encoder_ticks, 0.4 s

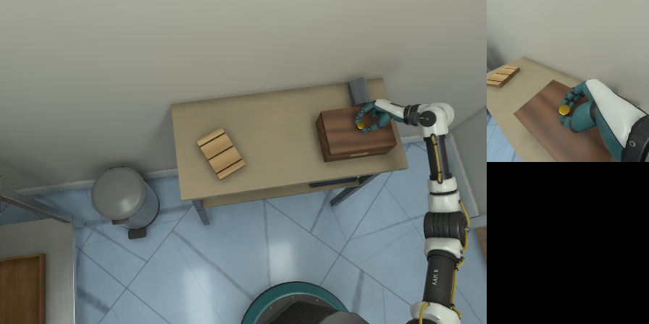R joints 43 60 61 88 -78 2, 534 -555 964, 12 62 -77, 98 -19 1, 18, tips 15 29 124, 24 62 126, 6 62 125, -10 43 56, -22 42 51. Torso joints 284. Base. Camera 411 67 2083, 22 -21 -95, -62 -78 3
2539,2727,2746,3049,1159,2066,18,15,29,124,24,62,126,6,62,125,-10,43,56,-22,42,51,284,0,0,2048

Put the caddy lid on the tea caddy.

2536,2721,2735,3048,1164,2054,3,19,52,117,22,49,122,6,55,121,-10,42,56,-22,42,51,284,0,0,2048
